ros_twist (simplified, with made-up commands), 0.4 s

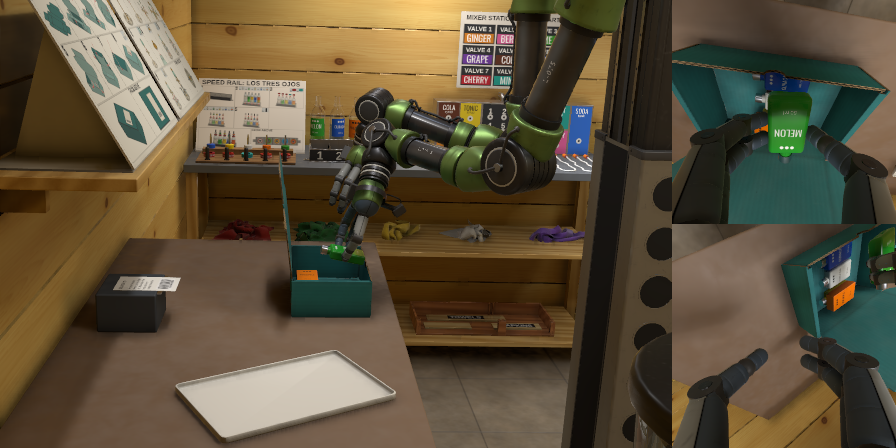R 441 -326 946, 39 38 -84, 22 85 48, 35, tips 0 -27 146, 12 25 147, -12 25 147. L 443 -91 910, 35 -2 -94, -4 100 -3, 37, tips 0 31 145, 12 -24 146, -12 -22 146. Base. Camera 567 1576 1422, -6 -96 -27, -100 5 3

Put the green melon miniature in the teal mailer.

right_twist: {linear: {x: 0.000, y: -0.001, z: 0.000}, angular: {x: 0.00, y: 0.00, z: 0.00}}
right_gripper: {position: 0.035}
right_thumb: {thumb_x: 0.000, thumb_y: 0.000, thumb_z: 0.000}
right_index: {index_x: 0.000, index_y: 0.000, index_z: 0.000}
right_middle: {middle_x: 0.000, middle_y: 0.000, middle_z: 0.000}
left_twist: {linear: {x: -0.001, y: -0.014, z: -0.030}, angular: {x: 0.08, y: 0.14, z: 0.01}}
left_gripper: {position: 0.023}
left_thumb: {thumb_x: 0.000, thumb_y: 0.000, thumb_z: 0.000}
left_index: {index_x: 0.000, index_y: 0.000, index_z: 0.000}
left_middle: {middle_x: 0.000, middle_y: 0.000, middle_z: 0.000}
cmd_vel: {linear: {x: 0.000, y: 0.000}, angular: {z: 0.000}}
